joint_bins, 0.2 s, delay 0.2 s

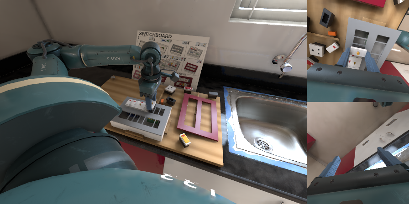R joints 116 2 84 76 66 100 99, 390 -546 301, 0 0 -100, 0 100 0, 110. L joints 76 84 -76 126 -90 92 -20, 337 347 103, 0 0 -100, -88 -47 0, 44. Torso joints 385. Base. Head 47 43. Camera 85 61 468, 49 54 -69, 74 -68 0

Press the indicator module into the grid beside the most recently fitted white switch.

128 128 128 128 128 128 127 255 124 128 125 129 124 123 129 76 128 128 128 128 128 128
